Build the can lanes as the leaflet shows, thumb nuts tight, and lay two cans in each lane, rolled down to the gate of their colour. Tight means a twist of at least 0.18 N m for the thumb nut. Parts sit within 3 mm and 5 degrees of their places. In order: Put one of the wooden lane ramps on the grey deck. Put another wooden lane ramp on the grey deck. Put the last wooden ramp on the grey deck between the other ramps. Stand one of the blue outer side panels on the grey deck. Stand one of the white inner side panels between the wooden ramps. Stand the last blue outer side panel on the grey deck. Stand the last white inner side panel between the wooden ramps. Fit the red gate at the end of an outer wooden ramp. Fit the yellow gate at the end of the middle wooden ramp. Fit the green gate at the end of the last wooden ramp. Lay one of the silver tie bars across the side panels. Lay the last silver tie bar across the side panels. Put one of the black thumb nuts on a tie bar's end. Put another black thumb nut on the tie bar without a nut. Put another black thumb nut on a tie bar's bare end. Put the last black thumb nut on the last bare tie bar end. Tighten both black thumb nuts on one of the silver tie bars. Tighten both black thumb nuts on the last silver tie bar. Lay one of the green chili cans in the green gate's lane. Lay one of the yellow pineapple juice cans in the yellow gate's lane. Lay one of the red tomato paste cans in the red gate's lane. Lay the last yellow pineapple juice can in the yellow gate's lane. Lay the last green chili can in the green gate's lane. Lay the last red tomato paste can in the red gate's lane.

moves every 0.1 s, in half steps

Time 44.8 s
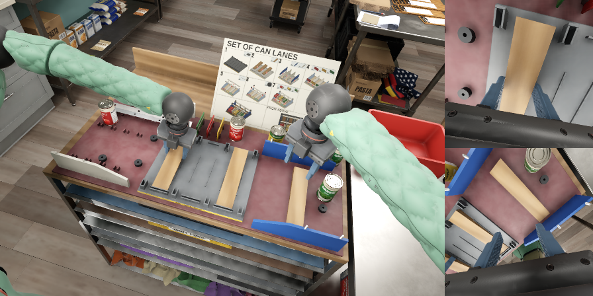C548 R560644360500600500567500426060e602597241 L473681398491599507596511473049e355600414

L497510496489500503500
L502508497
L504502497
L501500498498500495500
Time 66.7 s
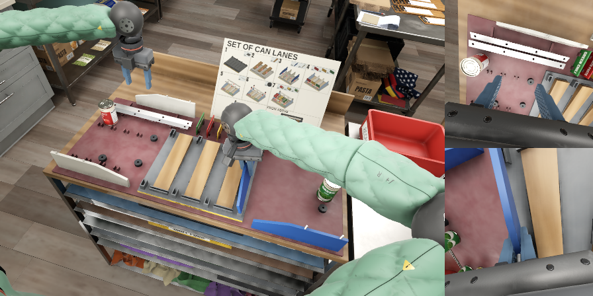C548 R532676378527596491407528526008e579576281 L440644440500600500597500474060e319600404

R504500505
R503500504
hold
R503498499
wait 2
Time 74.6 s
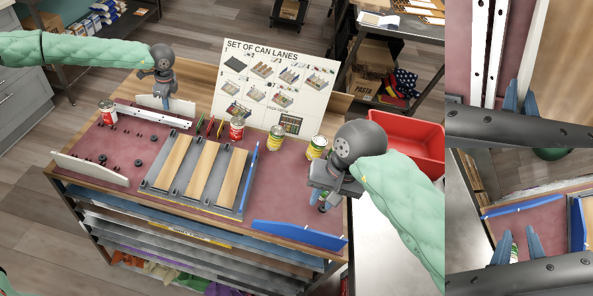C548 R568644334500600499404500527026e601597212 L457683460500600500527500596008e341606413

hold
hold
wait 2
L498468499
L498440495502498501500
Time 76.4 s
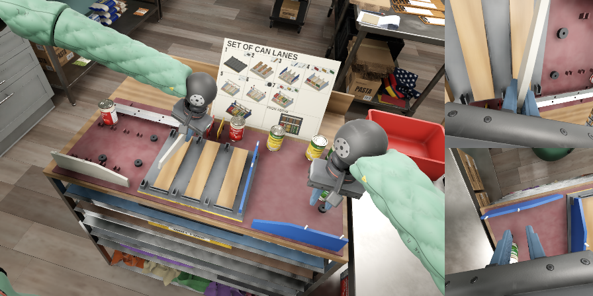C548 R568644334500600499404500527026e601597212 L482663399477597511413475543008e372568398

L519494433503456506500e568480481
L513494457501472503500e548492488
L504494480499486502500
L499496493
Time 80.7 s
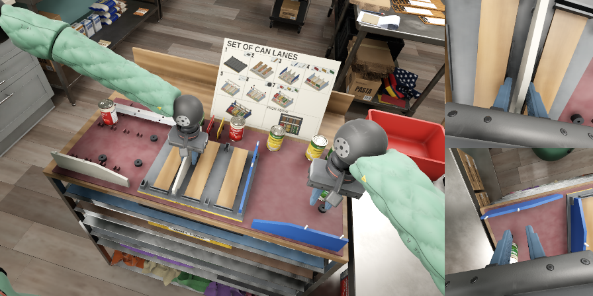C548 R568644334500600499404500527026e601597212 L484681392500600500404500527026e368577404

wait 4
L497498501
hold
hold
hold
R495506497500478500504 L497468498
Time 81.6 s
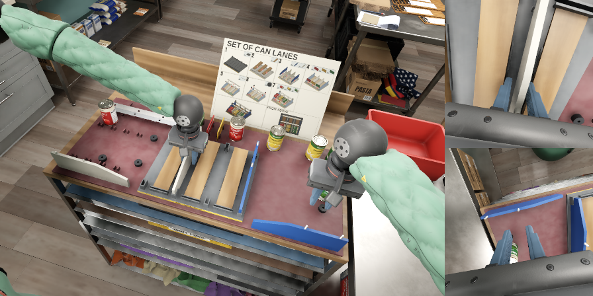C548 R568644334500600499404500527026e601597212 L484681392500600500404500527026e367577404

R494516494500452500500 L497438498
R495524493500432500500e509518505 L498410499e491474483
R493526492502420501500e507520504 L495398502e486470481
R493530492502414501500e509524505 L474408513e469478485
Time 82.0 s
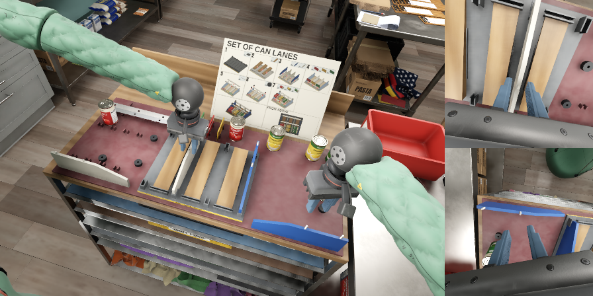C548 R568649333500600500402500482030e602601212 L484665392500600500404500527026e363571400

R493530492500414500500e510526506 L449430529
R492532493500412500500e510528506 L421452552
R490532492501414498500e507524504 L400472565
R493532492501418498500e507524504 L388482570
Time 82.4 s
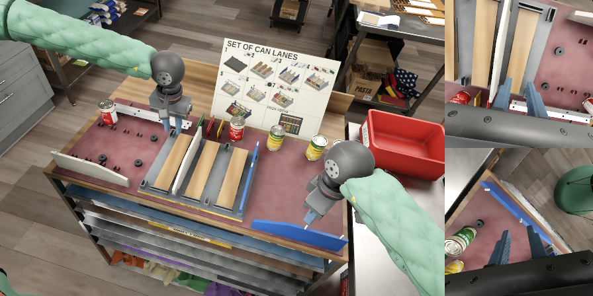C548 R567656331500600500426500432030e604606211 L472654399500600500404500527026e344571398

R493528492500424500500e507520504 L388484570
R496524491500438500500 L387484572
R497518494500458500500 L387486572
R499508497500478500500 L384486573
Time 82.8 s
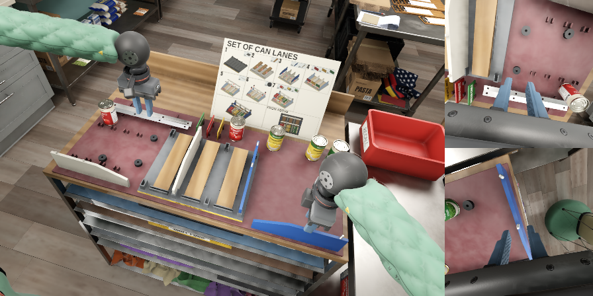C548 R566663330500600500471500404030e605611209 L445651416501600500404501527026e320580395

R497500501 L387486572e413566495
L383484575e417570493
L387486572e428554485
R498496499500500500500 L387486572
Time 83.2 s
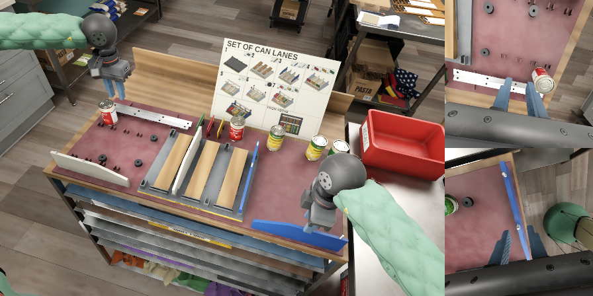C548 R566663330500600500474500403030e605611210 L421649432501600500404501527026e300593391

L389484571
L389484571e449538481
L389484571e454532479
L394486567e464528482
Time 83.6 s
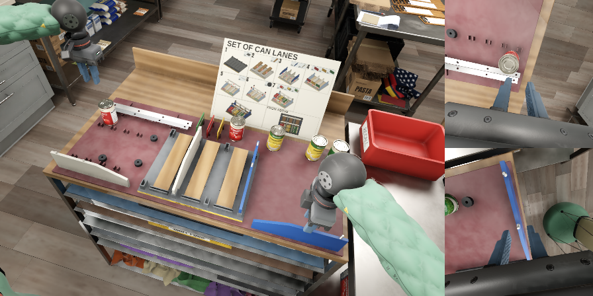C548 R566663330500600500474500403030e605611210 L397646446501600500404501527026e286603385

L407488560
L431488546
L454490529
L480492512
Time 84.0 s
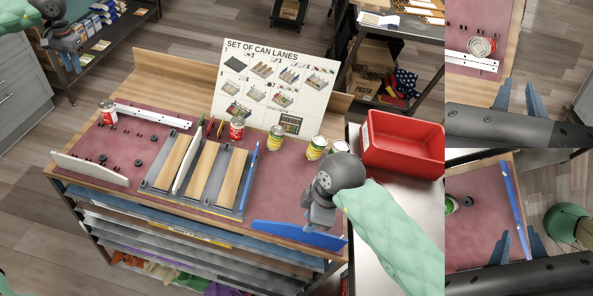C548 R566663330500600500474500403030e605611210 L381644457501600500404501527026e280608382

L495494502
hold
hold
hold
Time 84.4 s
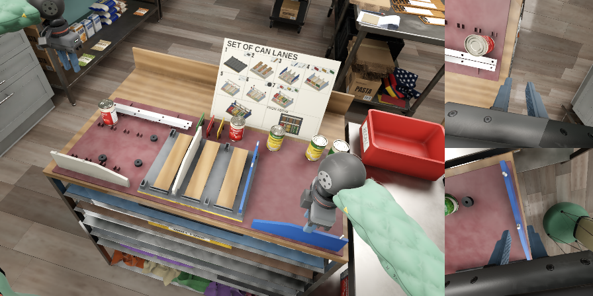C548 R566663330500600500474500403030e605611210 L380644457500600500404500527026e280608382

hold
R502498497 L502496497
hold
L502496497
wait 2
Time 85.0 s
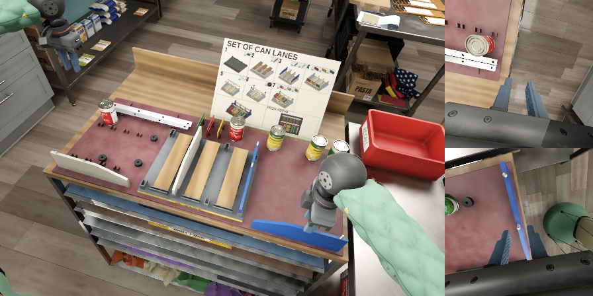C548 R566663330500600500474500403030e605611210 L381644457500600500404500527026e280608382

hold
R499518497
R499540497
R499544497e504510514
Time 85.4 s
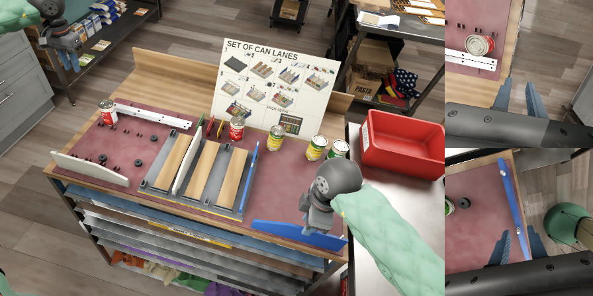C548 R566668330500600500474500403030e606613210 L380644457500600500404500527026e280608382

R499540497e502504513
R499530497
R499526497
R499524497
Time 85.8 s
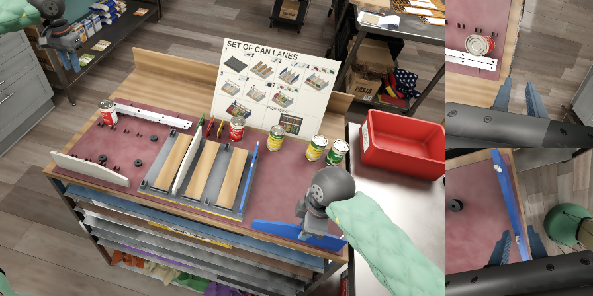C548 R566675330500600500474500403030e606614210 L381644457500600500404500527026e280608382

R501526498
R501524498
R499524497
R499524497
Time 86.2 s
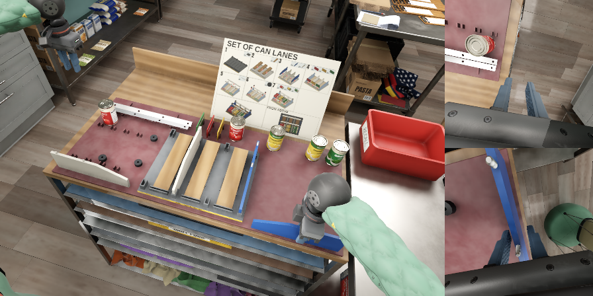C548 R566681330500600500474500403030e607616211 L381644457500600500404500527026e280608382

R502522497
R502512497
R499502497
hold
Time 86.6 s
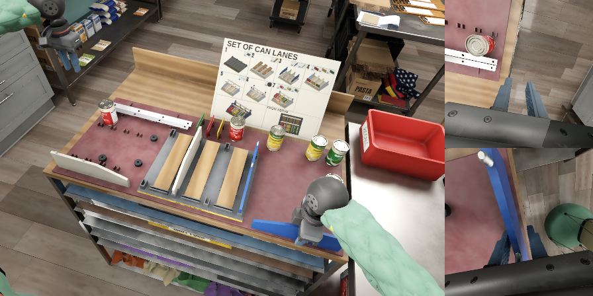C548 R566684330500600500474500403030e607618211 L381644457500600500404500527026e280608382

R499496497500500500470
hold
hold
hold
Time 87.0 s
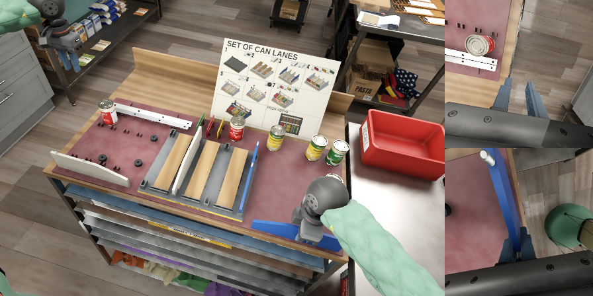C548 R566683330500600500474500403008e607618211 L381644457500600500404500527026e280608382

hold
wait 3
R492472502500498500500e497476517
R480444512500492500500
R450426532497480501500
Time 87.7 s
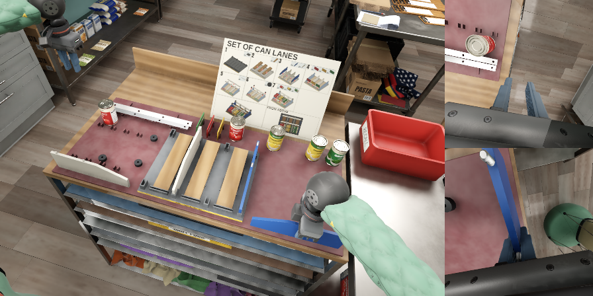C548 R564678331500600500476500403008e606614212 L381644457500600500404500527026e280608382

R421428548493468501500
R402436560493460501500e484426624
R392448566492456502500e477426632
R389454569492454502500e470434641
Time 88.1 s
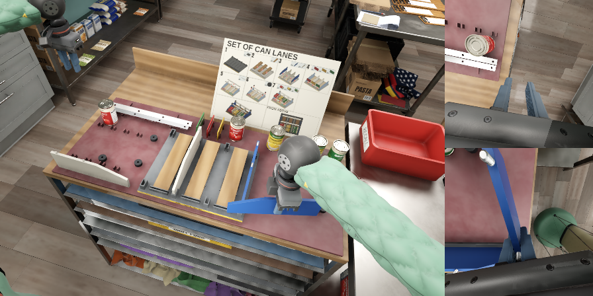C548 R545665343500600495504495400008e603599234 L381644457500600500404500527026e280608382

R392456566493454501500e463444640 L500496496
R392456566494454499500e456448640
R390460567494454499500e446452642
R391470568492454498500e443464640
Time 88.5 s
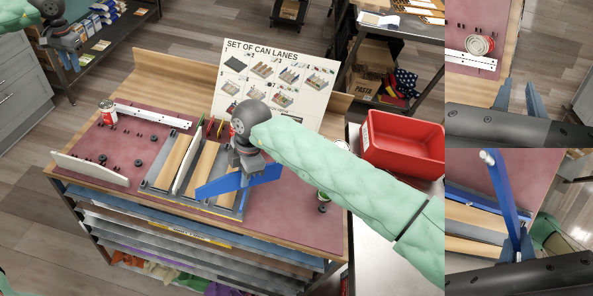C548 R521657357504599489536489408008e593587262 L381644457500600500404500527026e280608382

R390476570492452498500e434470644
R390488570493454496500e429478641
R392496571495454497500e423490638
R389502573496452495500e414496638
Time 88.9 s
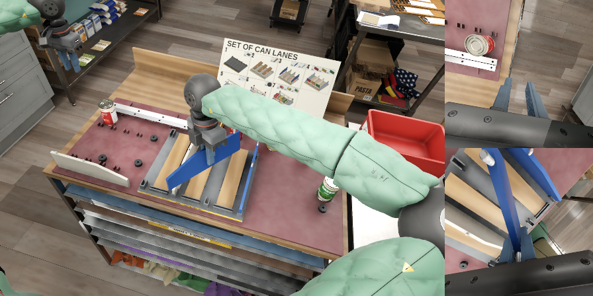C548 R497654373511598486565482426008e578581290 L380644457500600500404500527026e280608382

R389504571496452495500e408500632
R389510571495452493500e403508629
R395516570497454494500e402516619
R403526563498458495500e407522606
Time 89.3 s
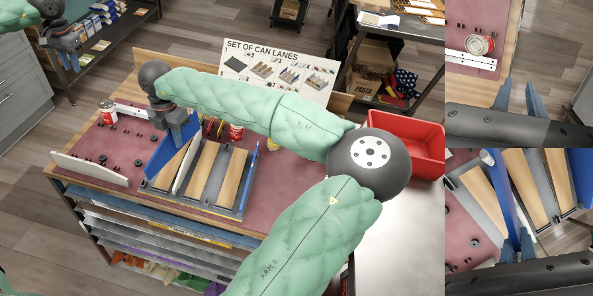C548 R474657388521597487586476454008e558581315 L380644457500600500404500527026e280608382

R419530556498464495500e418526590
R441526540500474496500e437526568
R463520525501484498500e457520545
R483508509500492500500e476516526
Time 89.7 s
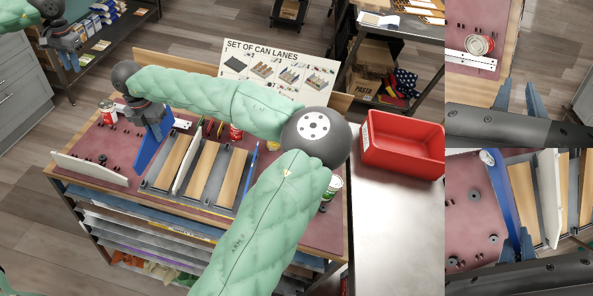C548 R459663398526596491592472473008e544584327 L381644457500600500404500527026e280608382

hold
hold
hold
R503530499503500499500
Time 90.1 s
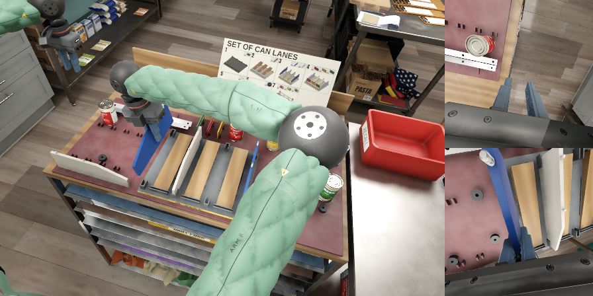C548 R459663398526596491593473474008e544584328 L381644457500600500404500527026e280608382

R503560499
R503560499
R501536498
R500520496
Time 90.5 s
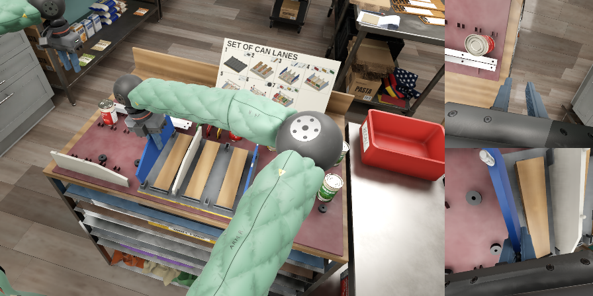C548 R459674399526596492592472474008e545590331 L381644457500600500404500527026e280608382

R500510496
R501502498
R503500502
R504500505e490506510
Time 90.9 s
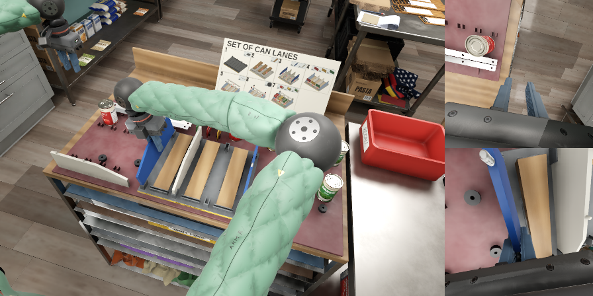C548 R459676398526596492592472474008e544591331 L380644457500600500404500527026e280608382

R504500505
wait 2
R501500498
R500500496
R497500496
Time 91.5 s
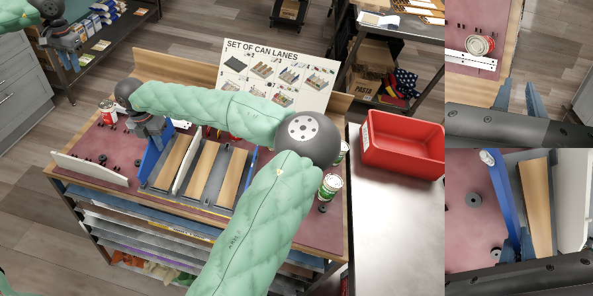C548 R459676399527596493592472474008e544590331 L381644457500600500404500527026e280608382

R495502497499500502500
R497502498501500510500
R500504496504500521500
R503504495507500524500
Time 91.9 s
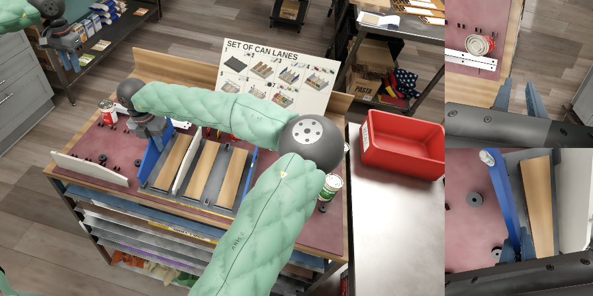C548 R459677399521598494594478474008e548592330 L381644457500600500404500527026e280608382

R503506495507500524500
R503508495505500524500
R503508495506500522500
R502506497506500515500
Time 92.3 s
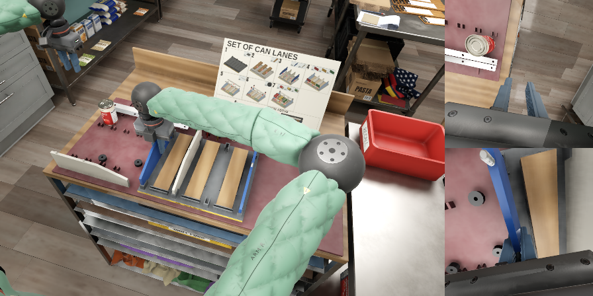C548 R460679399506600498596494473008e558600326 L381644457500600500404500527026e280608382

R502504497
R502506497501500503500
R502508497501500503500
hold
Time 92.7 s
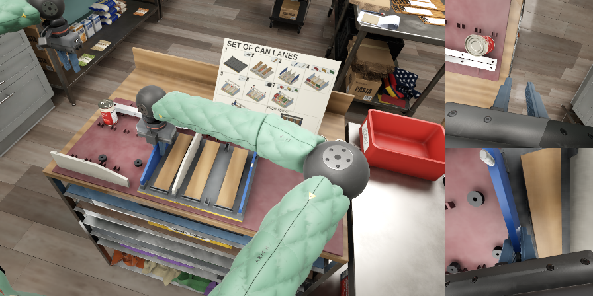C548 R460681399500600500596500473008e560602325 L380644457500600500404500527026e280608382

R502500497
hold
hold
R502500497500500500518
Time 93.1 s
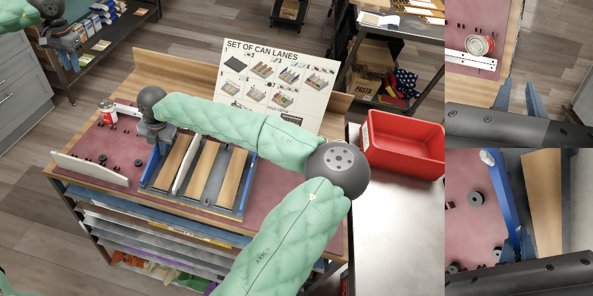C548 R460681399500600500596500473008e560602325 L381644457500600500404500527026e280608382

R502498497
hold
hold
hold
R499472497e491490504
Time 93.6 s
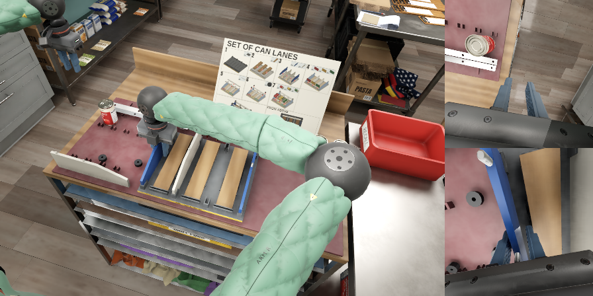C548 R460681399500600500596500473026e561602325 L381644457500600500404500527026e280608382

R501444498e489476499
R501414498e490468494
R500402496500502500500e488466493
R492410493500508500500e484464496
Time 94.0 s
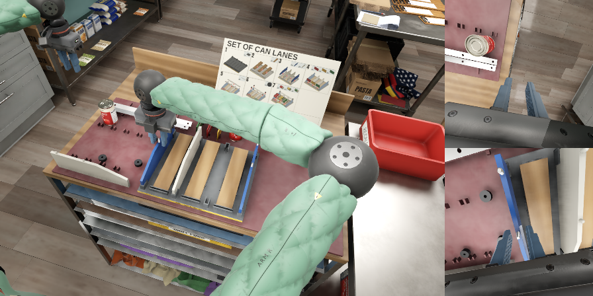C548 R460666399500600500596500473026e560594322 L381644457500600500404500527026e280608382

R480430491500518500504
R453458481500538500500
R429480472500560500500
R410500464500576500500e433456527
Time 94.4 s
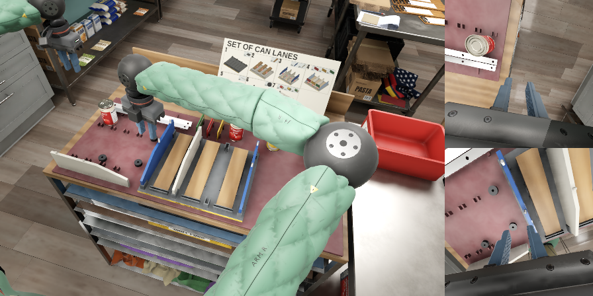C548 R451656395500600500585500448030e553586322 L381644457500600500404500527026e280608382

R402508462500582500500e423450528
R402514459500584500500e416452527
R402516459500586500500e412454527
R402518459500586500500e406454525
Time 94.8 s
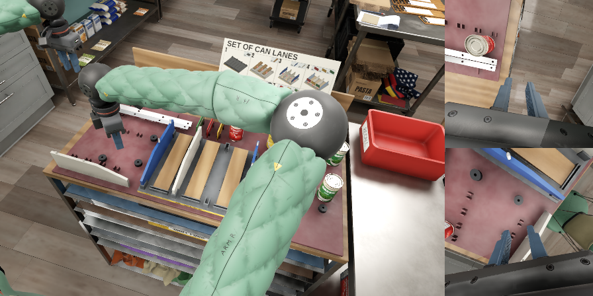C548 R430659387501600500539500408030e536573325 L380644457500600500404500527026e280608382

R405514461502582501500e406456521
R415514464502574501500e411462517
R430514470501562503500e422472514
R450510479501546503500
